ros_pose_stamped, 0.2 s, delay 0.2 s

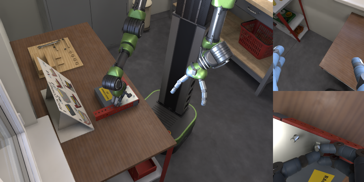R 552 -40 62, 1 0 -100, 99 11 1, 0, tips 0 -6 128, 12 11 130, -12 4 128. L 512 337 368, 62 16 -77, 12 -99 -11, 126, tips 0 75 145, 12 -74 147, -12 -74 147. Base. Camera 1267 601 1229, -54 -40 -74, -63 78 4
right_pose: {position: {x: 0.5524, y: -0.0398, z: 0.0621}, orientation: {x: 0.666, y: 0.746, z: 0.001, w: 0.003}}
right_gripper: {position: 0.0000}
right_thumb: {thumb_x: 0.0000, thumb_y: -0.0061, thumb_z: 0.1277}
right_index: {index_x: 0.0115, index_y: 0.0111, index_z: 0.1297}
right_middle: {middle_x: -0.0115, middle_y: 0.0039, middle_z: 0.1280}
left_pose: {position: {x: 0.5119, y: 0.3369, z: 0.3678}, orientation: {x: -0.939, y: -0.040, z: -0.334, w: 0.072}}
left_gripper: {position: 0.1261}
left_thumb: {thumb_x: 0.0000, thumb_y: 0.0752, thumb_z: 0.1454}
left_index: {index_x: 0.0115, index_y: -0.0741, index_z: 0.1465}
left_middle: {middle_x: -0.0115, middle_y: -0.0741, middle_z: 0.1465}
base: {forward: 0.0000, left: 0.0000, turn_left: 0.000}

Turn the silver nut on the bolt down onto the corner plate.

right_pose: {position: {x: 0.5476, y: -0.0372, z: 0.0633}, orientation: {x: 0.819, y: 0.573, z: 0.001, w: -0.001}}
right_gripper: {position: 0.0005}
right_thumb: {thumb_x: 0.0000, thumb_y: -0.0093, thumb_z: 0.1279}
right_index: {index_x: 0.0115, index_y: 0.0138, index_z: 0.1302}
right_middle: {middle_x: -0.0115, middle_y: 0.0062, middle_z: 0.1281}
left_pose: {position: {x: 0.5117, y: 0.3376, z: 0.3677}, orientation: {x: -0.939, y: -0.040, z: -0.335, w: 0.071}}
base: {forward: 0.0000, left: 0.0002, turn_left: 0.001}
